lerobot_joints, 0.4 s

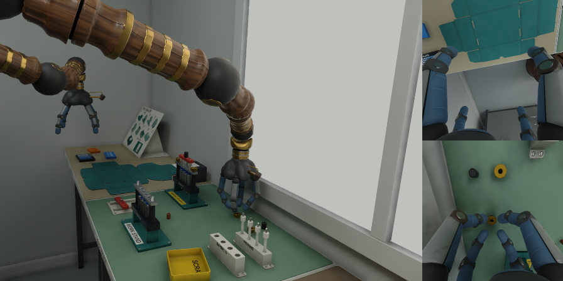R joints 37 72 -105 52 84 -67 -82, 817 -380 48, 0 0 -100, -19 98 0, 38, tips 0 -29 179, 29 0 179, 0 28 179, -29 0 179. L joints -12 65 63 64 -55 -100 47, 823 446 240, 0 0 -100, 0 -100 0, 195, tips 0 110 179, 110 0 179, 0 -110 179, -110 0 179. Torso joints 535. Camera -233 -817 520, 87 46 -20, 47 -88 4
{"right_j1.pos": 37.2, "right_j2.pos": 71.5, "right_j3.pos": -105.2, "right_j4.pos": 52.4, "right_j5.pos": 83.9, "right_j6.pos": -66.8, "right_j7.pos": -82.3, "right_grip.pos": 19, "right_thumb_x.pos": 0.0, "right_thumb_y.pos": -29.2, "right_thumb_z.pos": 178.7, "right_index_x.pos": 28.8, "right_index_y.pos": 0.2, "right_index_z.pos": 178.9, "right_middle_x.pos": -0.3, "right_middle_y.pos": 28.4, "right_middle_z.pos": 179.0, "right_ring_x.pos": -28.7, "right_ring_y.pos": 0.1, "right_ring_z.pos": 178.9, "left_j1.pos": -11.8, "left_j2.pos": 64.6, "left_j3.pos": 63.3, "left_j4.pos": 63.8, "left_j5.pos": -55.0, "left_j6.pos": -99.9, "left_j7.pos": 47.3, "left_grip.pos": 100, "left_thumb_x.pos": 0.0, "left_thumb_y.pos": 109.7, "left_thumb_z.pos": 178.9, "left_index_x.pos": 109.8, "left_index_y.pos": 0.0, "left_index_z.pos": 178.8, "left_middle_x.pos": 0.0, "left_middle_y.pos": -109.8, "left_middle_z.pos": 178.8, "left_ring_x.pos": -109.8, "left_ring_y.pos": 0.0, "left_ring_z.pos": 178.8, "t1.pos": 535.2}

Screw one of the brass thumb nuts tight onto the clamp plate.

{"right_j1.pos": 36.4, "right_j2.pos": 70.6, "right_j3.pos": -104.9, "right_j4.pos": 50.4, "right_j5.pos": 83.6, "right_j6.pos": -66.2, "right_j7.pos": -83.2, "right_grip.pos": 20, "right_thumb_x.pos": 0.0, "right_thumb_y.pos": -29.2, "right_thumb_z.pos": 179.0, "right_index_x.pos": 29.1, "right_index_y.pos": 0.2, "right_index_z.pos": 179.3, "right_middle_x.pos": -0.3, "right_middle_y.pos": 28.7, "right_middle_z.pos": 179.2, "right_ring_x.pos": -29.0, "right_ring_y.pos": 0.1, "right_ring_z.pos": 179.4, "left_j1.pos": -11.8, "left_j2.pos": 64.6, "left_j3.pos": 63.3, "left_j4.pos": 63.8, "left_j5.pos": -55.0, "left_j6.pos": -99.9, "left_j7.pos": 47.3, "left_grip.pos": 100, "left_thumb_x.pos": 0.0, "left_thumb_y.pos": 109.7, "left_thumb_z.pos": 178.9, "left_index_x.pos": 109.8, "left_index_y.pos": 0.0, "left_index_z.pos": 178.8, "left_middle_x.pos": 0.0, "left_middle_y.pos": -109.8, "left_middle_z.pos": 178.8, "left_ring_x.pos": -109.8, "left_ring_y.pos": 0.0, "left_ring_z.pos": 178.8, "t1.pos": 535.2}
